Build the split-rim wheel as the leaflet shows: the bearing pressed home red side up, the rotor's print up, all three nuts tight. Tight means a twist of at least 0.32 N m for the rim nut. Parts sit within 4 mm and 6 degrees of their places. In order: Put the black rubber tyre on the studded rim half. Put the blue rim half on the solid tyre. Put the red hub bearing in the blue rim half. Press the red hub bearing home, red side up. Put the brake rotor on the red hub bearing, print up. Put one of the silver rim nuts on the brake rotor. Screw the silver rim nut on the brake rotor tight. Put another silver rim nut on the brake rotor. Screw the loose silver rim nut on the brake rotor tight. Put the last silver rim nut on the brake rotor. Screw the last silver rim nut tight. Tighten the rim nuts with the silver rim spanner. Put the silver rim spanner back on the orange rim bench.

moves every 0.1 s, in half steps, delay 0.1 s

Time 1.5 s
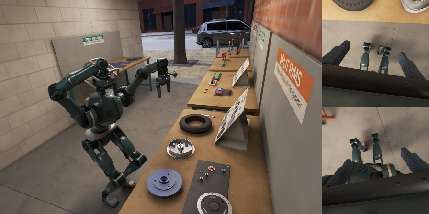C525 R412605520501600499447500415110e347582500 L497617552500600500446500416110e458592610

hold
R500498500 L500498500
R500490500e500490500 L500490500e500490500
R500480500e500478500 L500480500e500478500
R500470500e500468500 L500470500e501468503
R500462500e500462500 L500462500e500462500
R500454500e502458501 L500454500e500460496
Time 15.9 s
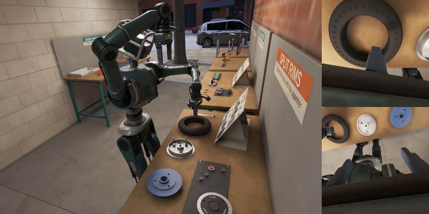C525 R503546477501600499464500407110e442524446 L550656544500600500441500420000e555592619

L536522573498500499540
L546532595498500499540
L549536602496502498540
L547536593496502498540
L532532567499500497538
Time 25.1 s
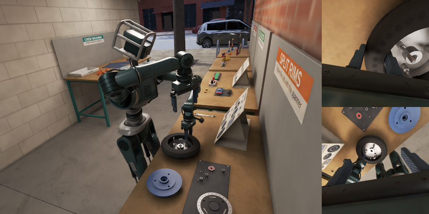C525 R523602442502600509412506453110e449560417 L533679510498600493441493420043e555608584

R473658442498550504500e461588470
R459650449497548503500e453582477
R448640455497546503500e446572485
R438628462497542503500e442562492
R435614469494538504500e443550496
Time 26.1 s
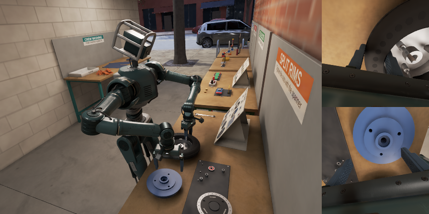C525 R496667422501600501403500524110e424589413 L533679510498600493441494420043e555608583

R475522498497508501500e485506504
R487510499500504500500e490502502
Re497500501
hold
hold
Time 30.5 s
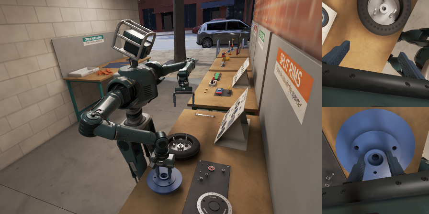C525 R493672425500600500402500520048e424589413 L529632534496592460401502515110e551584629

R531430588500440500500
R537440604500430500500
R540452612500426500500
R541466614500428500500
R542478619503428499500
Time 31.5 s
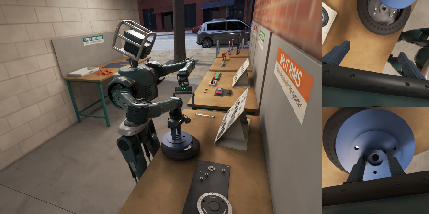C525 R514657484500600499455499411048e478583422 L529632535496592460401502515110e551584629

R521496555503468499500e553498534
R510496526500484500500
hold
hold
hold
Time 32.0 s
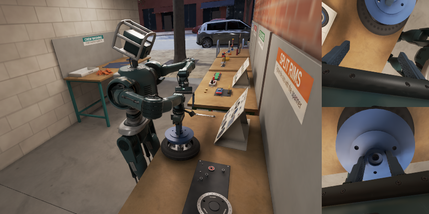C525 R517657492500600500469499405048e486583427 L529632534496592460401502515110e551584629

R500498500
hold
R500500500
R503504499
R503512497
R503520497
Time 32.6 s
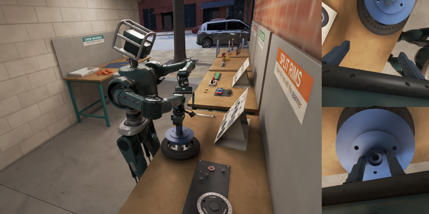C525 R518658492500600500469500405048e486584427 L529632534496592460401502515110e551584629

R503524497
R503526499
R502524501
R500520500
R500518500
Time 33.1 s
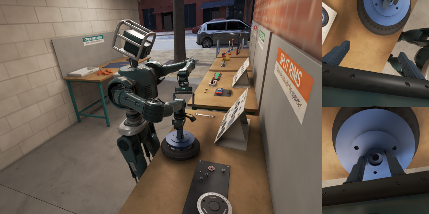C525 R519666491500600500469499405048e487588428 L529632534496592460401502515110e551584629

R497518501
R499518502
R500518500
R500516500500502500500
R500510500
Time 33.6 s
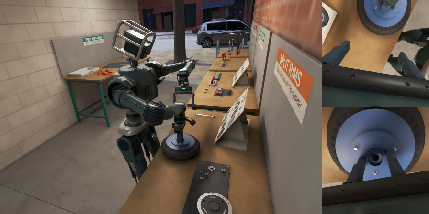C525 R518671491500600500468500405048e487591428 L529632534496592460401502515110e551584629

R500504500
hold
hold
R500504500500500500510
R500502500500500500508
R499500502
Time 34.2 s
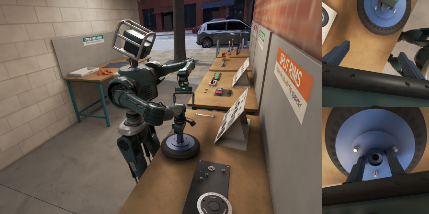C525 R518672491500600499468499405058e487592428 L528632534496592460401502515110e551584629

R499498502
R500490500
R501482498
R505472493500502500500
R510466487500506500500
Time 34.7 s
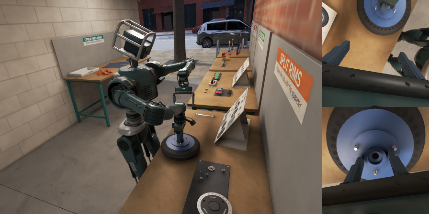C525 R518669491500600499468499405056e487590428 L529632534496592460401502515110e551584629

R528472466500518500500
R546484440500532500500
R562496420500542500500e473494482
R571504409500546500490e481498487
R573512403500550500500e488504493
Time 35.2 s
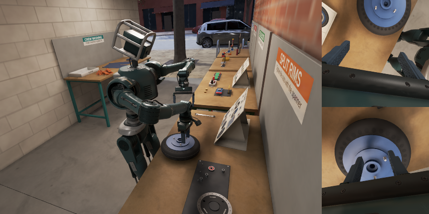C525 R529664477500600500445500417056e481587424 L528632534496592460401502515110e551584629

R572520405500550500500
R572530407500550500500
R569536413499548497500
R561542422499544497500
R551542433498538499500
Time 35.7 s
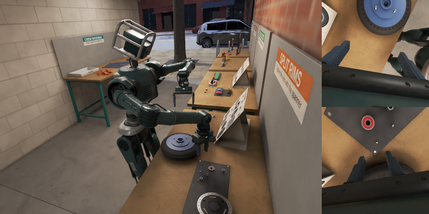C525 R548671452500600500413500450046e483593425 L529632534496592460401502515110e551584629

R535532456498524499500
R518522479500512500500
R508510492
R503504499
R502500501499500497500
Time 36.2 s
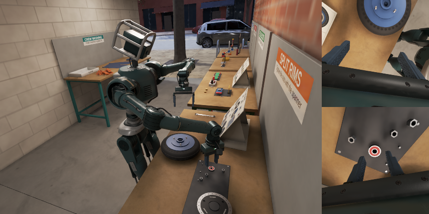C525 R555678443499600500406500465046e486596428 L529632535496592460401502515110e551584629

hold
hold
R500504500
R500512500
R500522500
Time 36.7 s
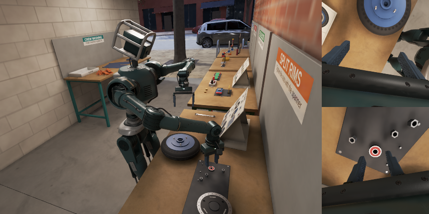C525 R555678443500600500406500465046e486597428 L529632535496592460401502515110e551584629

R501526498
R500528500
R500524500
R500518500
R500512500
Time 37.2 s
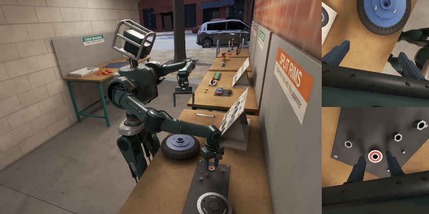C525 R555685443500600500406500465046e487600429 L529632534496592460401502515110e551584629

hold
hold
R500500500500500500460
R500500500500500500460
R500500500500500500460
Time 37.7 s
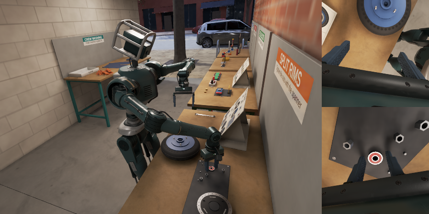C525 R555686443500600500406500465039e487601429 L529632535496592460401502515110e551584629

R500500500500500500466
hold
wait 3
R500490500
R499480502500504500500
R490462513500516500500
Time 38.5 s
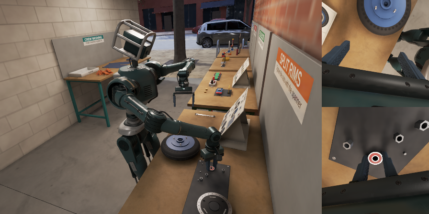C525 R555685443500600500406500465030e487600429 L529632534496592460401502515110e551584629

R476448531499532502500
R459438554499554502500e480454480
R444438573501574503500
R433444586501586503500
R428454593499590502500
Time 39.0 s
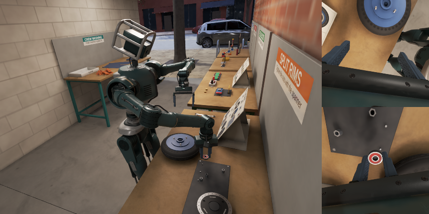C525 R545670456500600500401500511030e481590424 L529632535496592460401502515110e551584629

R428470595499590502500
R425486596501588503500
R427496597501586503500e517500510
R428500593499584502500e529504519
R443500575499568502500e527504518
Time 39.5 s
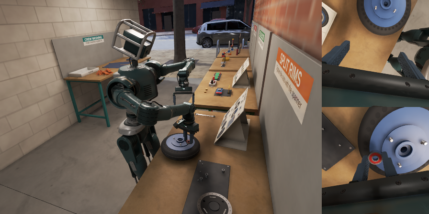C525 R526665482500600500440500580030e483588425 L529632534496592460401502515110e551584629

R460500550500546500500
R481500524502524501500
hold
hold
R502504501
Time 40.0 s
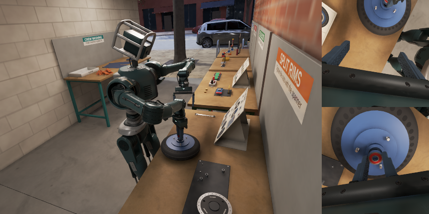C525 R518665491500600500465500594030e486589427 L529632534496592460401502515110e551584629

R499506502
R499512502
R499516502
R499516502
R500514500
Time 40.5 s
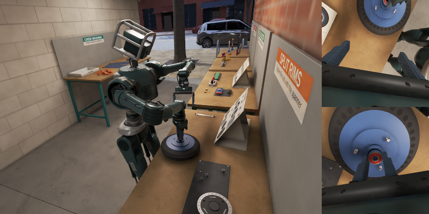C525 R518668492500600500465500594030e486591427 L529632534496592460401502515110e551584629

R500510500
R500508500
hold
hold
hold
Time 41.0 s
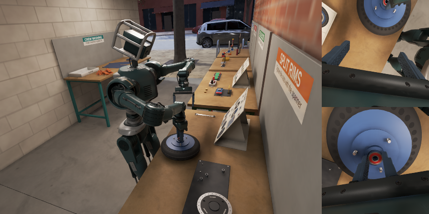C525 R518669492500600500465500594030e486591427 L528632534496592460401502515110e551584629

R499506502500500500510
R499504502500500500507
R500496500
R500488500500500500463
R500488500
R500492500
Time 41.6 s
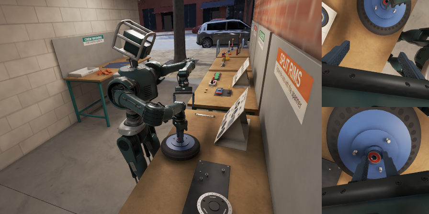C525 R518668492500600500465500594024e486591427 L529632535496592460401502515110e551584629

hold
R506502492
R506508487
R502510495
R501516494
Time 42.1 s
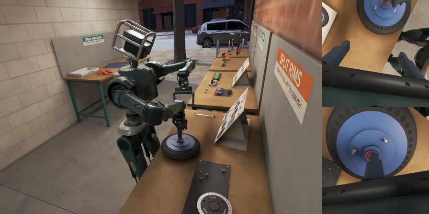C525 R518667493500600501465499594000e486591427 L529632534496592460401502515110e551584629

R501524494
R502526496
R502532496
R502538496
R502544496
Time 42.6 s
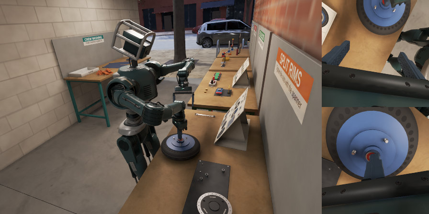C525 R518668492500600501465499594000e486591427 L528632535496592460401503515110e551584629

R502546496
R502548496
hold
R502550496
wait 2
R505502498500500500510 L505502498
R505502498500500500505
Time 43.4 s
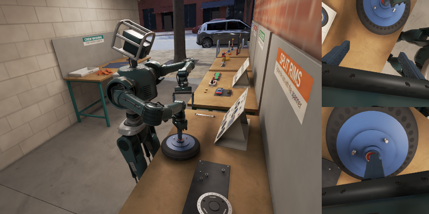C525 R518668492499600501465499594000e486591428 L528632535496592460401503515110e551584629

hold
hold
hold
R499502497
R499498497500504500540
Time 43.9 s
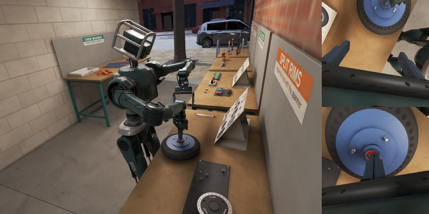C525 R519667493499600501465499594000e486591428 L529632535496592460401502515110e551584629

R499494497500516500540
R499490497498530499540
R499492497497550501536
R501494498498566499500
R499496497500572500500
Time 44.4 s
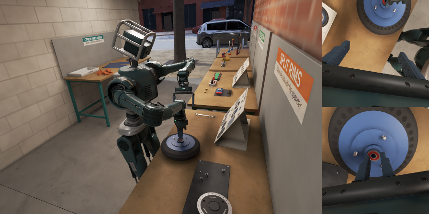C525 R519666492500600501493499600032e485592427 L528632535496592460401502515110e551584629

R497498497500574500500e496500498
R499498497497572501500
R500496500497566501500
R498498499500550500500
R499500497500534500500
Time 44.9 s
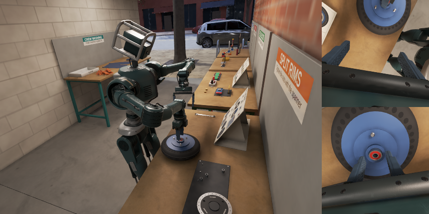C525 R518665491500600500554500584046e484593426 L528632535496592460401502515110e551584629

hold
R500500500500504500500
hold
hold
R503504499500500500496
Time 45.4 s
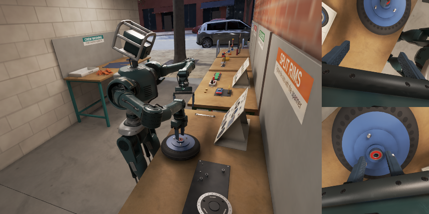C525 R518665491501600500563500578046e484593426 L528632535496592460401502515110e551584629

R503508497
R503512497
R506514496498500499500
R505516498
R503516499
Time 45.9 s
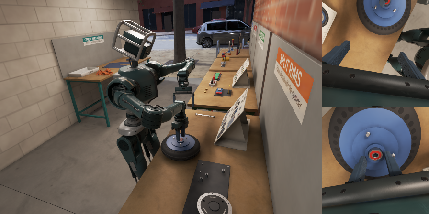C525 R519668490501600499563500578042e485594426 L528633535496592460401502515110e551584629

R503512499
hold
R500502500
R499502502500498500460
R500500500500498500460
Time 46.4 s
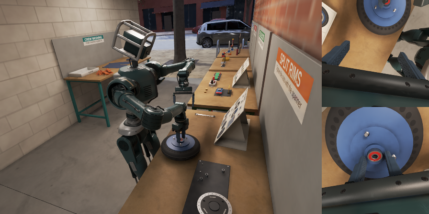C525 R520669490501600499563500578040e485595427 L528633535496592460401502515110e551584629

R500500500500500500460
hold
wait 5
R500498500
R500496500
R500494500499500497500
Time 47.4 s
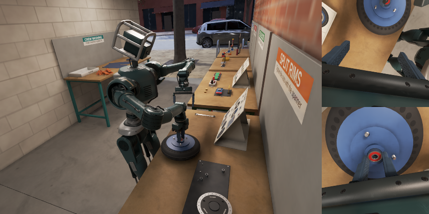C525 R520669490501600499563500578030e485595427 L528633535496592460401502515110e551584629

R500494500496500494500
R500494500491500490500
R500496500489500486500
R500496500488500484500
R500496500488500484500
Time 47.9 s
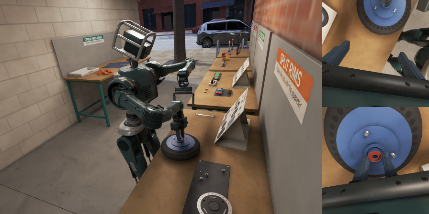C525 R520668490511599492563499578030e486594427 L528633535496592460401502515110e551584629

R500498500489500486500
R500498500491500490500
R498498499494500493500
R500500500497500497500
R500500500
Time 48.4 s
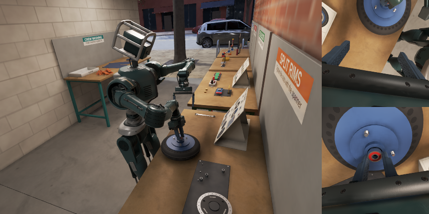C525 R520667490520597485563499578030e488594429 L528633535496592460401502515110e551584629

hold
hold
R500502500
R499504502
R499506502
R500508500
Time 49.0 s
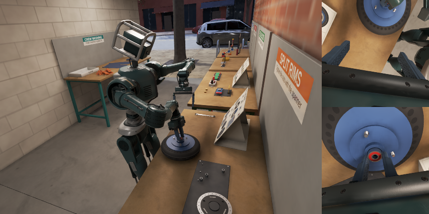C525 R519668490520597485563499578030e488595429 L528633535496592460401502515110e551584629

R500508500
R500506500
hold
hold
R500502500500500500510
R500502500500500500508
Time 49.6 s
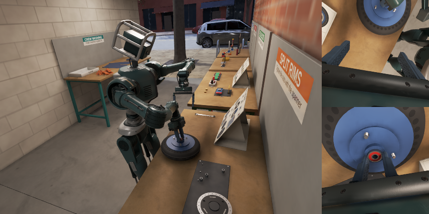C525 R520669491520597484563500578034e488595429 L528633535496592460401502515110e551584629

hold
hold
R500502500503500503500
R500500500506500507500e495492496
R497496501511500514500
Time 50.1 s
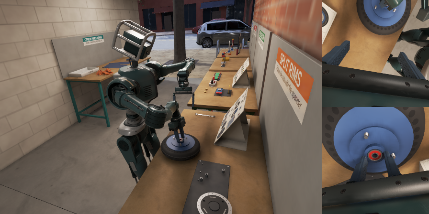C525 R519669491517598486563500578038e488595429 L529633535496592460401502515110e551584629

R497492503517500521500
R497490503518500523500
R497492503514500517500
R499494502509500510500
hold
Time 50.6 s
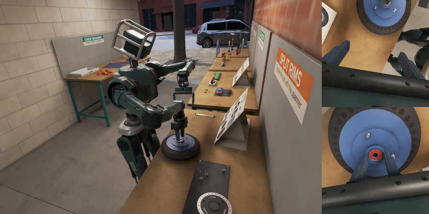C525 R519667491501600499563500578038e485594427 L528633535496592460401502515110e551584629

hold
hold
R500500500500500500462
hold
hold
hold
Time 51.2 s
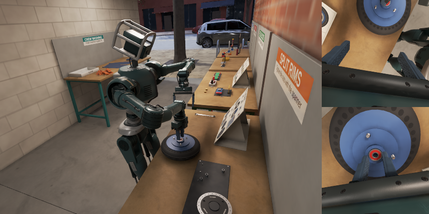C525 R519667491501600499563500578021e485594427 L528633535496592460401502515110e551584629

hold
hold
hold
hold
R500502500
R500506500
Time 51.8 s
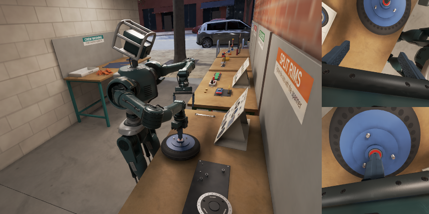C525 R519667491501600499563500578000e485594427 L528633535496592460401502515110e551584629

R500510500
R500514500
R500516500
R500516500
R500520500
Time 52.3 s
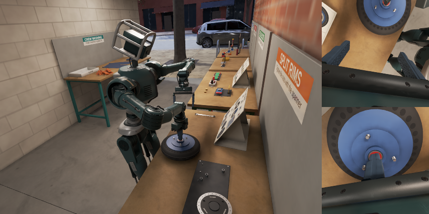C525 R519669491501600499563500578000e485595427 L528632535496592460401502515110e551584629

R500528500
R500532500 L503502499
R500532500
R500534500
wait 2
R500522500
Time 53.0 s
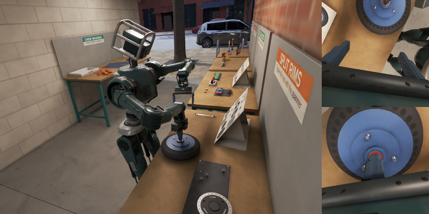C525 R519669491501600499563500578000e485596427 L528633535496592460401503515110e551584629

R499510497503502499500
R501494483507504494500e472488479
R503480460511508490500
R504480427518514479500
R505490404524520471540
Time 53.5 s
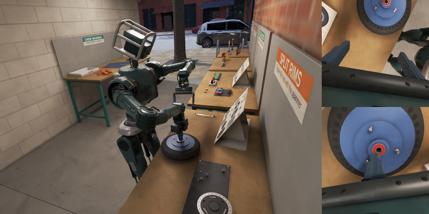C525 R519667482509599507567489574000e472593419 L529633535496592460401502515110e551584629

R506500391527522468540
R507502385527522468540
R509504381525524467540
R508502383523522467540
R507502390522520466500
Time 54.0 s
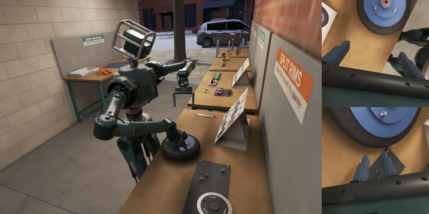C525 R521667452541588525571452552038e432593412 L528633535496592460401502515110e551584629

R508500397518520469500
R508500407514518473500
R506500422512514477500
R503500434511510481500
R502500440508508482500
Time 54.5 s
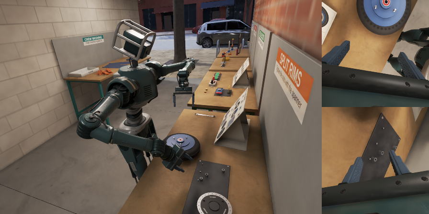C525 R522667428564571529563430534060e420592414 L529633535496592460401502515110e551584629

R502500446507508484500
R503500449506508485500
R503500449506508485500
R503500449507510484500
R502498442508510482500
